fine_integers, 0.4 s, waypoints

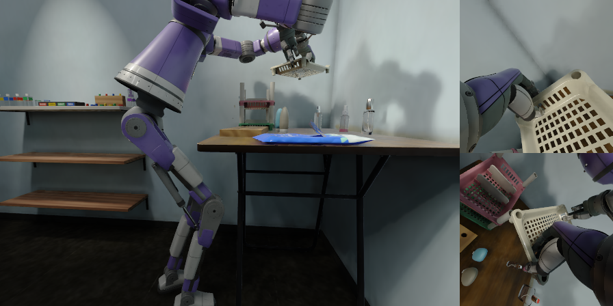R 467 -29 1050, 21 -37 -91, 57 80 -19, 23, tips 20 22 124, 23 67 125, 6 54 124, -10 42 56. L 661 133 1051, -1 0 -100, -87 -50 1, 12, tips 15 -29 124, 23 -57 125, 7 -54 125, -10 -43 56. Base. Camera -44 -873 806, 26 95 -16, 97 -26 0
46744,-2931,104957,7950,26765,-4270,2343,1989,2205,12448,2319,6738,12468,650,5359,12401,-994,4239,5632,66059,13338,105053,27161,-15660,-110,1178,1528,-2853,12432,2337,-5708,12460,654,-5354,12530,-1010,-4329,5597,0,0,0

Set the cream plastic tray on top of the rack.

46632,-3078,105020,7851,26838,-4356,847,1601,3573,12130,2323,6267,12337,579,4975,12290,-992,4243,5625,65940,13412,105107,27209,-15687,-57,54,1612,-4369,12036,2227,-5217,12298,613,-4729,12233,-1009,-4338,5600,-6732,-4437,2097
